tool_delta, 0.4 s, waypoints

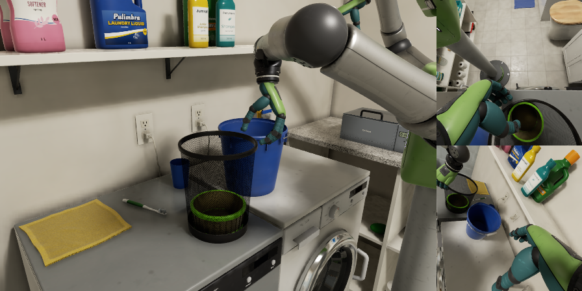R 436 6 1152, 0 100 0, -99 0 12, 96, tips 15 -12 123, 21 106 124, 4 106 125, -13 107 122, -28 104 102. L 95 240 776, -57 82 -8, -78 -52 35, 44, tips 15 -17 125, 21 -76 125, 4 -76 125, -12 -77 122, -28 -79 109. Camera 544, 0 33 94, 100 0 0

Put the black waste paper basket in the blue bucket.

R500500500 L496497507502500499493t500494499i500505500m500505500r500505500l500505500
